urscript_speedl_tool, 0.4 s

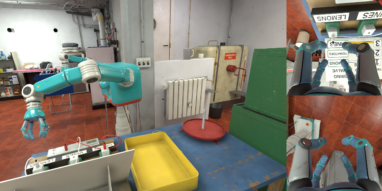R -749 282 1498, 0 100 0, 7 0 100, 48, tips 0 -31 123, 31 0 123, 0 30 123, -30 0 123. L -497 374 619, 22 83 -51, 47 37 80, 48, tips 0 31 123, 30 0 123, 0 -30 123, -30 0 123. Base. Camera 569, -1 30 95, 100 3 0

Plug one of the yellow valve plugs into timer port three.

speedl(in_tool([0.000, 0.000, 0.000, 0.00, 0.00, 0.00]), a=5) # right
rq_move(158) # right
set_thumb([0.000, 0.000, 0.000]) # right
set_index([0.000, 0.000, 0.000]) # right
set_middle([0.000, 0.000, 0.000]) # right
set_ring([0.000, 0.000, 0.000]) # right
speedl(in_tool([-0.212, 0.046, -0.090, -0.30, 0.27, 1.21]), a=5) # left
rq_move(158) # left
set_thumb([0.000, 0.000, 0.000]) # left
set_index([0.000, 0.000, 0.000]) # left
set_middle([0.000, 0.000, 0.000]) # left
set_ring([0.000, 0.000, 0.000]) # left
set_base([0.000, 0.000, 0.000])
